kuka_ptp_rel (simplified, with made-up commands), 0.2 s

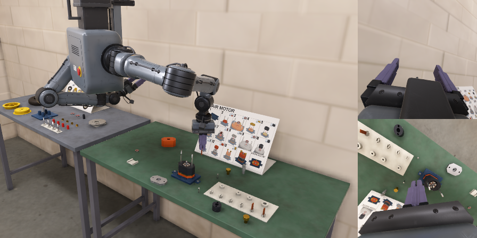R joints 81 84 -97 122 -77 -10 65, 327 -423 1060, 0 -1 -100, -88 48 -1, 2. L joints -52 -6 1 138 -7 35 -4, 328 233 1246, 86 0 51, 0 -100 0, 94. Torso joints 588. Base. Camera -401 -1396 1640, 49 80 -35, 85 -52 2

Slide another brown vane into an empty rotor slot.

R: PTP_REL {A1 0.69, A2 -2.15, A3 -0.75, A4 5.31, A5 -0.72, A6 -1.44, A7 28.74}
R: GRIP(0.5)
L: PTP_REL {A1 -0.01, A2 0.04, A3 0.06, A4 -0.11, A5 0.01, A6 0.12, A7 0.04}
